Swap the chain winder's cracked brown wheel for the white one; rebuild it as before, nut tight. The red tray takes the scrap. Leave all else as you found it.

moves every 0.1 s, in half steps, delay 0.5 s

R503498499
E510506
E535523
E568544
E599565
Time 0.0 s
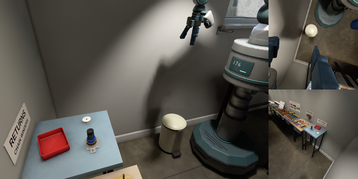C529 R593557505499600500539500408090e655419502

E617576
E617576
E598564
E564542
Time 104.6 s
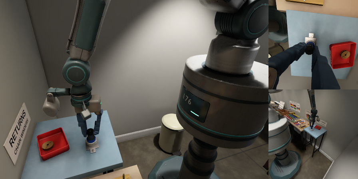C529 R459611360499600499400499507023e502461370

R508498503501546498500
hold
hold
hold
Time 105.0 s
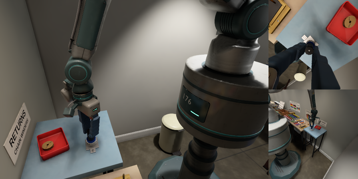C529 R460611362499600500437500577024e502460371

R503498499498502499510
hold
hold
R503498499500502500500
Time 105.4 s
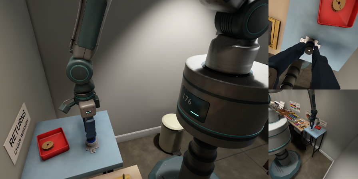C529 R460611363500600500458500591024e502460371

hold
R503498499
R500498500500486500500
R496498500500458500500
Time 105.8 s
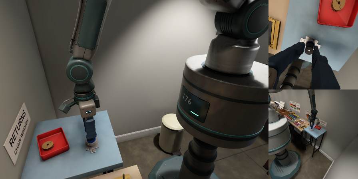C529 R460611363500600500459500591034e502460371

R493498497498428499500
R493498493498402499500
R493498489500388500500
R496498485500382500500
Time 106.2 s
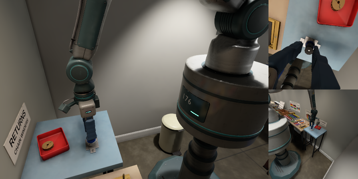C529 R460611363500600500456500590034e502460371

R499496485498382501500
R502496485498382500500
R505496486498382500500
R508498487500382500500
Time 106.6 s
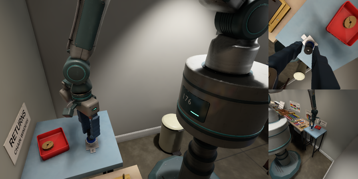C529 R459611362500600500416500554034e501461371

R511498489500382500500
R514498490498382499500
R516498494499382499500
R517498497499382498500
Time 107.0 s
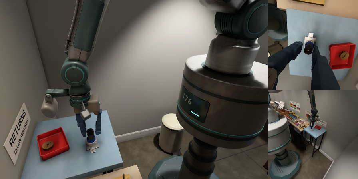C529 R458611359500600500404500472034e502461369

R516498499498384501500
R514498503498384500500
R514496505500394500500
R510496508501414498500
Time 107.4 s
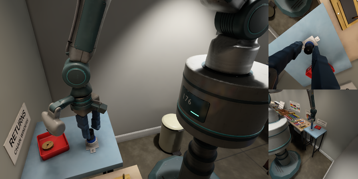C529 R460611357500600500468500405034e503461367

R506498506500442500478
R502498504500474500500
R501498501500494500500
hold
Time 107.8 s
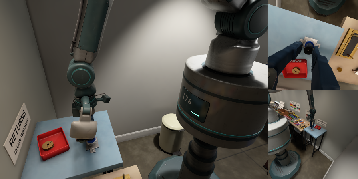C529 R463611357500600500540500408034e503460366

hold
hold
R500496497500514500500
R498496496500538500500
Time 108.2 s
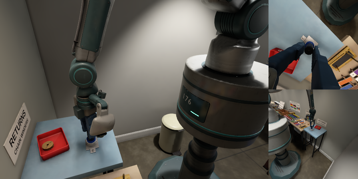C529 R464611358500600500569500428024e503459367

R496496496501568501500
R492498497502592501500
R492498498502606501500
R492498499502610501500
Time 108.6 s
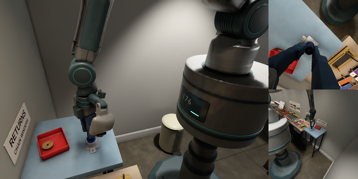C529 R464611358500600500569500427024e503459367

R490498500502610502500
R490498504500612502500
R493498506500612502500
R494498507501612502500
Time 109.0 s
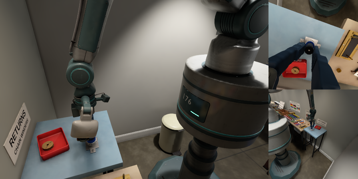C529 R462611357501600500515500401024e503460367

R496498508501604502500
R496498507500586500500
R498498506501574498500
R499498506502572501500
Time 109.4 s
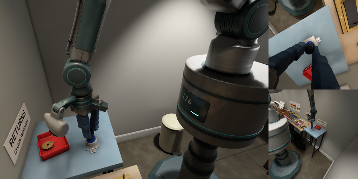C529 R460611357500600500450500413025e502461367

R500496506502572501500
R501496506500572500500
R501496508500572500500
R504496508500572500500
